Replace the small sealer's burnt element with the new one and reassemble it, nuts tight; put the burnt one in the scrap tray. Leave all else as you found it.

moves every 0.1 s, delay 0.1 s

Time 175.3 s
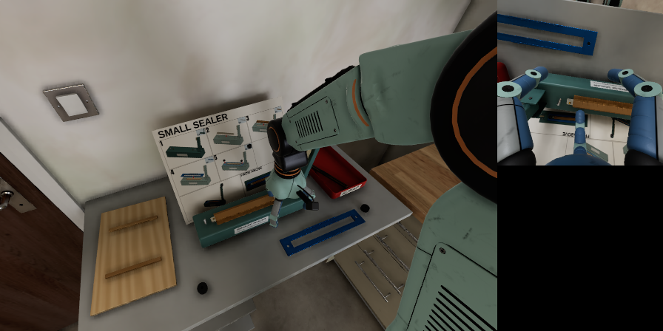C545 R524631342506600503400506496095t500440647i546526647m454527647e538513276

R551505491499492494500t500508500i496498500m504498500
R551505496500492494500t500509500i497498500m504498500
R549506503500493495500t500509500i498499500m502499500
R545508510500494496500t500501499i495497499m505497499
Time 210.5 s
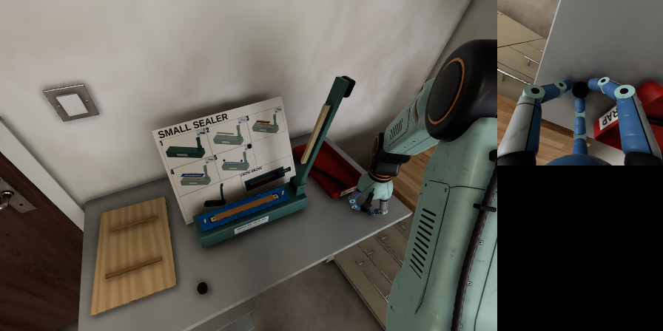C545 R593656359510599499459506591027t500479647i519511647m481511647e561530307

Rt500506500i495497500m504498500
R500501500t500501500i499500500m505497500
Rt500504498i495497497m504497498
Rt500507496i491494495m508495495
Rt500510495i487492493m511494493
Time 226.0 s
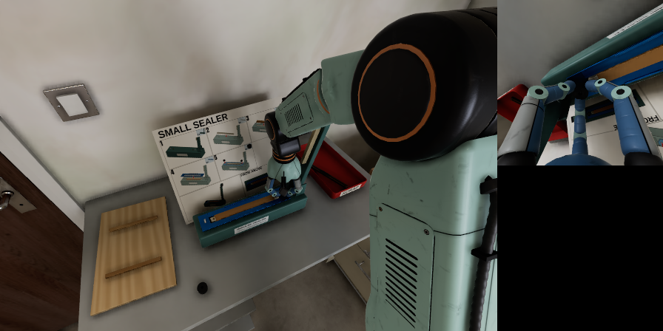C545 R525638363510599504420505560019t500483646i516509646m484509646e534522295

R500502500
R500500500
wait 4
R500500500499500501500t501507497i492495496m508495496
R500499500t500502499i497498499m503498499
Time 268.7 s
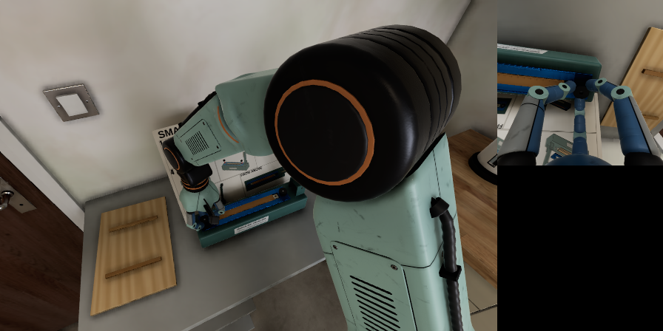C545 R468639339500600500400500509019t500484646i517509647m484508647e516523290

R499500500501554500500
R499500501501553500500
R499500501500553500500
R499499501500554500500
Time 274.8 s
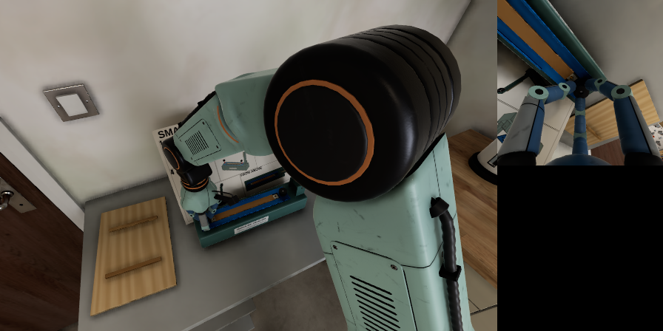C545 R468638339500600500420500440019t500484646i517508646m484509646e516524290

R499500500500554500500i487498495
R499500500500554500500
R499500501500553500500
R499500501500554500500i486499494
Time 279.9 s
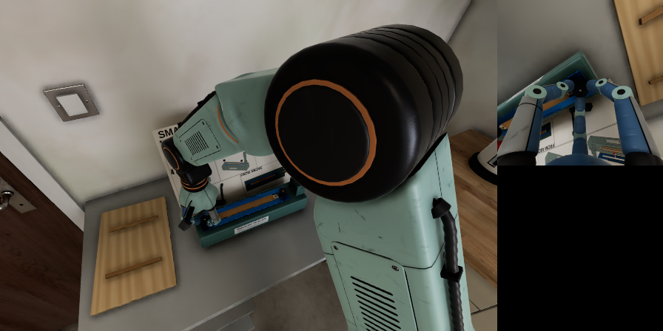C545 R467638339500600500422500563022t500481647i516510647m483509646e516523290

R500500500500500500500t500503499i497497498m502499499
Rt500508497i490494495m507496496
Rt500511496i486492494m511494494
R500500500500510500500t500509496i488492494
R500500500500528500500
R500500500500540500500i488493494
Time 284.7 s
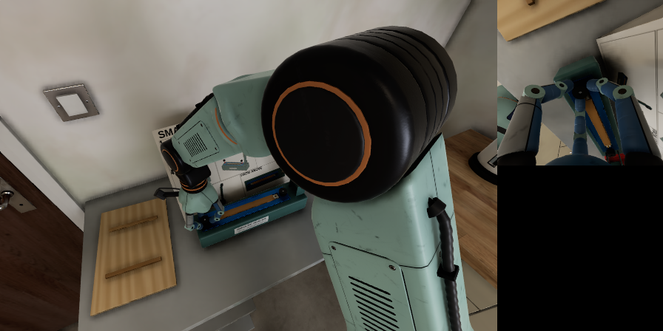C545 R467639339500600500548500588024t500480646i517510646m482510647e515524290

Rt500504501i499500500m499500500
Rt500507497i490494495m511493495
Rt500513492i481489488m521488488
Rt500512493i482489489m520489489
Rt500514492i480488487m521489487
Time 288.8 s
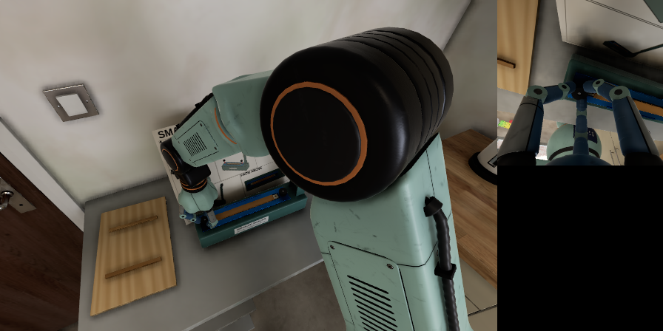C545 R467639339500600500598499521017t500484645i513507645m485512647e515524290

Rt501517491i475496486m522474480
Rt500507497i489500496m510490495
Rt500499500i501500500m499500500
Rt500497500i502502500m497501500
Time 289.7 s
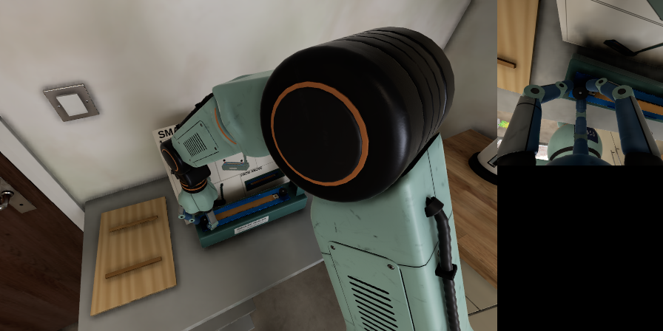C545 R467639339500600500598500520026t500480646i517509646m481513647e515524290

R500491500
R501482500t500499500i500500499m499501500
R507480502500492500500i502501500
R514485506499482499500t500497501i503502501m499500500
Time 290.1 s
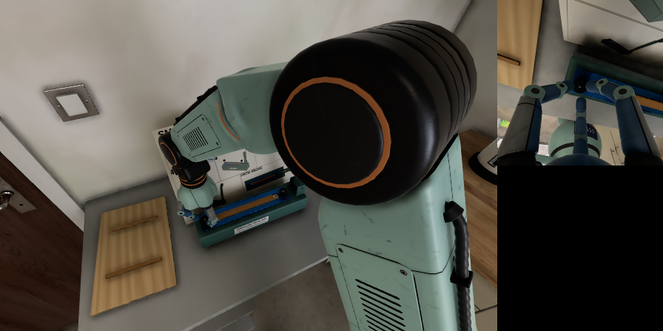C545 R468634339500600500598500522026t500480646i516510645m481513647e517522288

R519490509499475499500t500497501i504502502m499499500
R521495510499471499500i503501501
R524497510499468498500
R524497510499468498500t500499500
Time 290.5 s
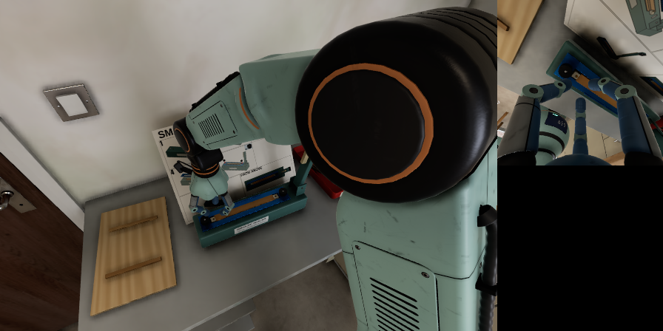C545 R476630343502600499582499558031t500477646i520512646m480513647e521520287

R524497511499468498500
R523498511499469498500
R524498510499468498500
R523497510499469498500
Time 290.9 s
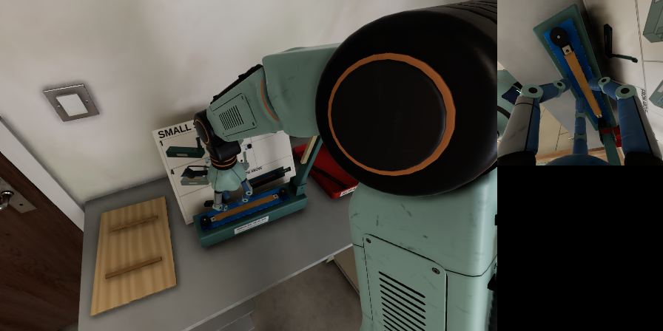C545 R487629347504600499545499589032t500476646i521512646m479513647e525520287

R524497510499468498500
R523497510499469498500
R524497510499468498500
R524497510499468498500
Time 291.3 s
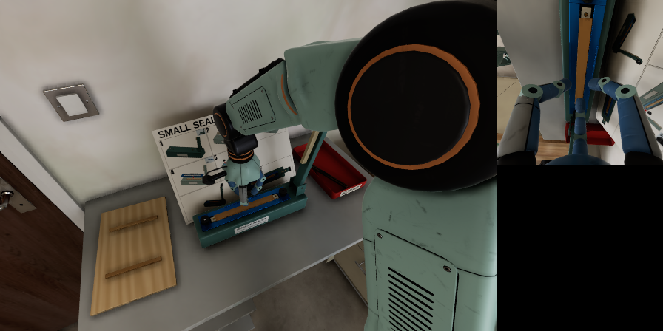C545 R497628351507600501498500600032t500476646i521512646m479513647e528519287

R523497510500469498500
R523497510500469498500
R524498510499468498500
R524498510499468498500
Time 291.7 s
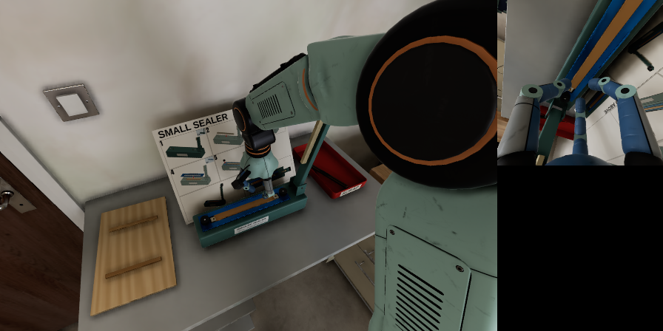C545 R508626356508600504452501588032t500476646i521512646m479513647e531518287

R524497511499469498500
R523497510499469498500
R523497510499469499500
R521498509499472499500
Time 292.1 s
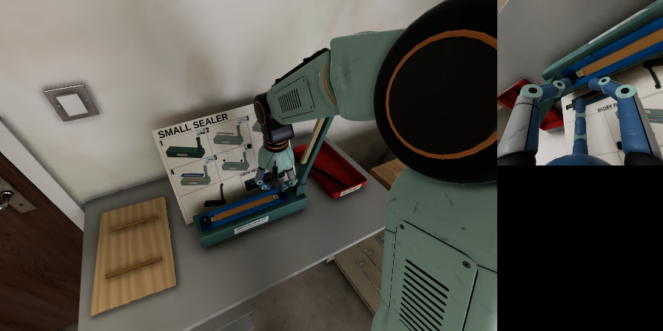C545 R518625360508600506417503556032t500476646i521512646m479513647e534517286

R516501507500479498500
R509505504500488499500
R503505501500494499500
R502504500
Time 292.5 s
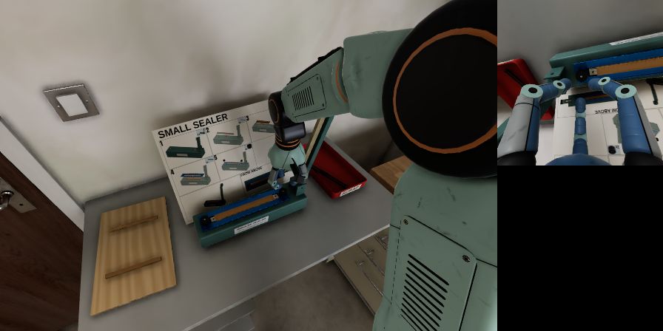C545 R524626363507599507405505531032t500476646i521512646m479513647e536517287

R501502500500499500500
hold
hold
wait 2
R500512501m500499499
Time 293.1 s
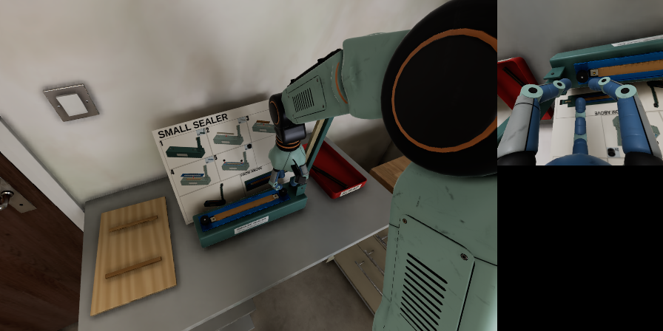C545 R525627363507599507405505530032t500476646i521512646m479513647e536517287

R500522501
R500524501m500499500
R500520500
R500514500
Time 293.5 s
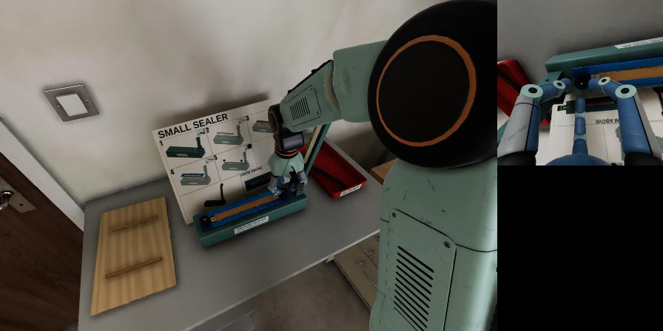C545 R525634363508599507405505530031t500476646i521512646m480512646e535519291

R500507500
R500503500
hold
hold
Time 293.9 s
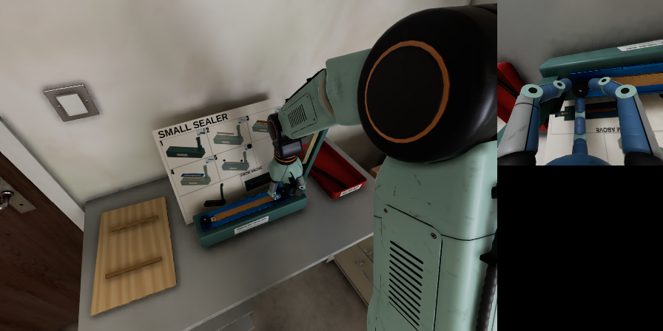C545 R525638363508599507405505530031t500476646i521512646m480512647e535521294

Rt500504500i496498500m505498500
hold
Rt500505500i496498500m505497500
Rt500504500i496498500m505497500
Rt500505500i501500500m501499500
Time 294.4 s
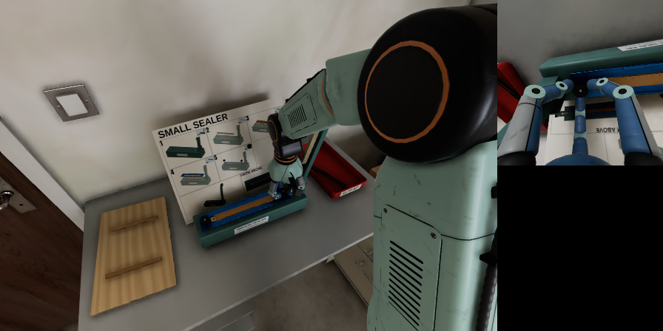C545 R525638363508599507405505530024t500480646i518510647m484510647e535521294

Rt500504498i494496497m506496496
R500501500t500512494i483491491m516490490
Rt500514492i480488488m520488487
Ri481489489m519490489
hold
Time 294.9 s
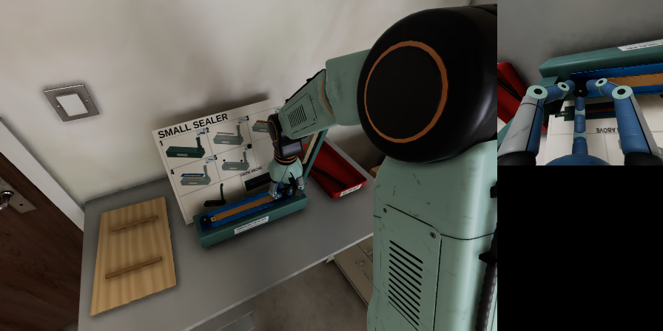C545 R525639363507599507405505530019t500483646i516510646m485508646e535521294

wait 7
Rm519492490
hold
hold
R500500500500507500500
R500500500500515500500
R500500500500517499500
R500500499500517499500
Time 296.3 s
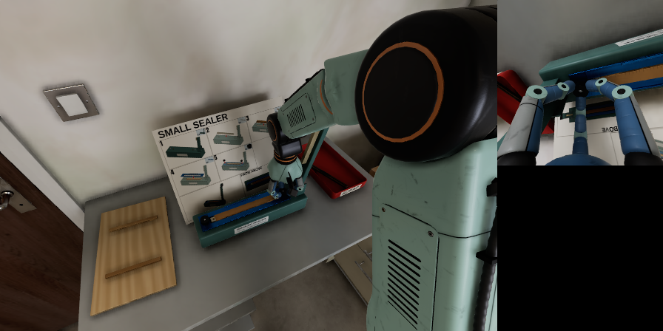C545 R525639363508599506410505543019t500483646i517508646m487510646e535521294

R500499499500518500500t500514493i480490489m518489489
R499499499500517500500t500515493i478491488m518487488
R499500499500510500500t500517491i475491486m520484486
Rt500518490i472491484m521482484
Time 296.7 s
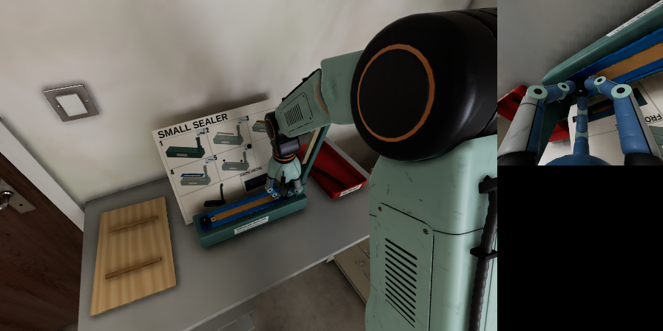C545 R525639363510599504423505564019t500483646i518506646m488512646e534522295

Rt500519490m521481484
Ri472492484
R500499499500501500500i471493484m520480484
R499499499500506500500
R499500499500510500500
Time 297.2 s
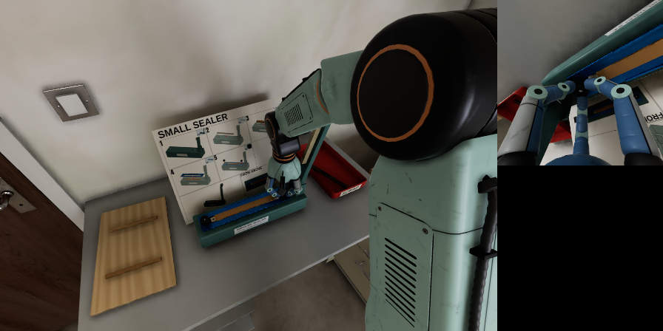C545 R525639363510599504425505566018t500483646i517506646m488512646e534522295

R499500500500508500500i471494484m519479484
hold
Ri470496484m518477484
hold
Rt501514492i477493487m517484488
Rt500505498i492499497m505493497
Rt500499500i501501500m499500500
Rt500497500i502502500m497501500
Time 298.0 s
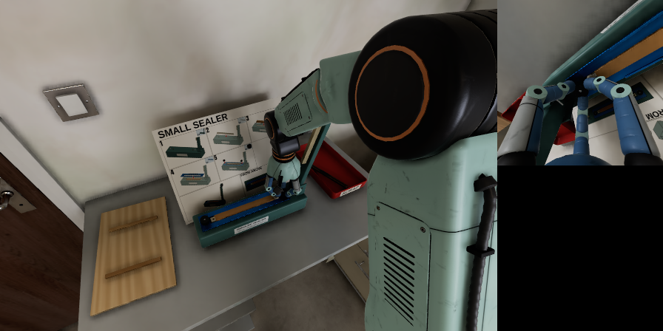C545 R525639363510599503431505572019t500483646i518504646m489512646e534522296

Rt500497500i502503500m497501500
R500500499
hold
R500500500i502502501m499500500
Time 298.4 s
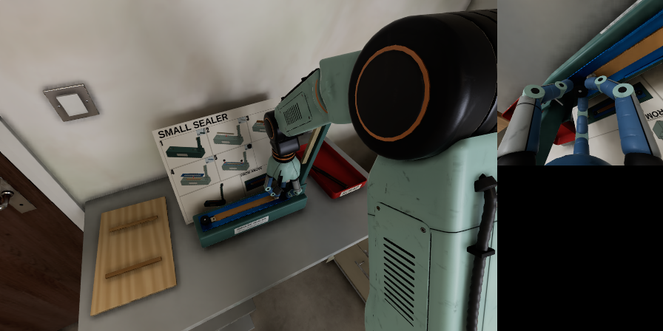C545 R524639363510599503431505572025t500479646i519506645m486514646e534522296

R500499500i503502501
R500492500
R500484500t500495500i507505501m494503500
R499477498t500484500i513510500m484507500
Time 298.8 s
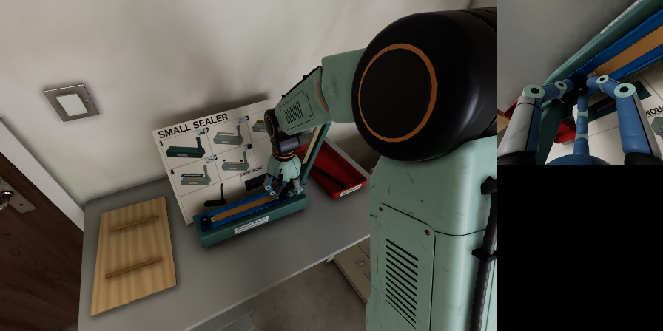C545 R525636363510599503431505572027t500479646i522508646m485514646e534521295

R497474495i510509500m484505500
R492472488t500489500i507507500
R488471482m494501500
R486472479
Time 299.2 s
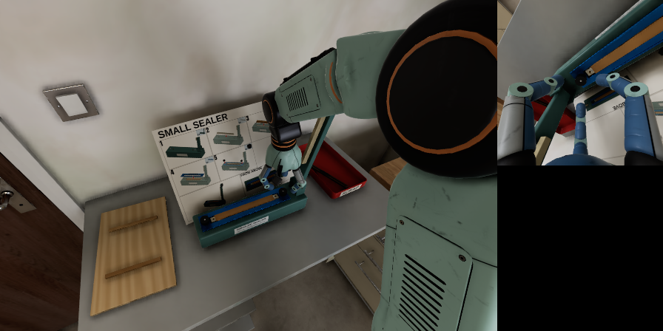C545 R522624359510599503431505572058t500463646i533518646m469519646e535518287

R486475479i500501500
R489480483
R494488490
R497494495
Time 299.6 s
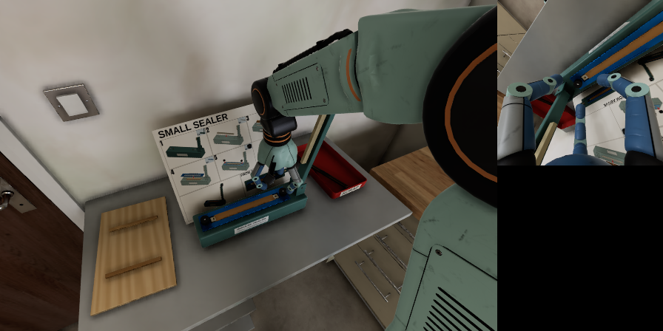C545 R517614351510599503431505572060t500462646i533519646m467520646e537514278

hold
hold
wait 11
R500499500
hold
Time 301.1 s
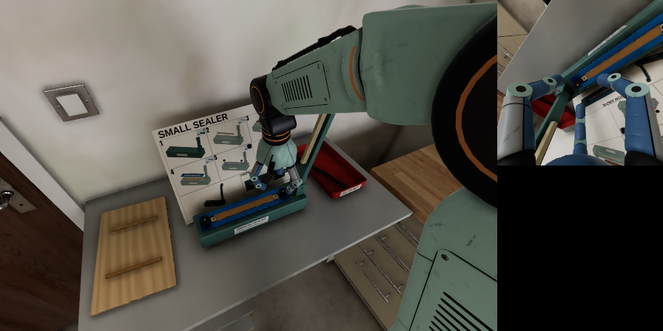C545 R516614350510599503431505572060t500462646i533519646m467520646e537513276

done
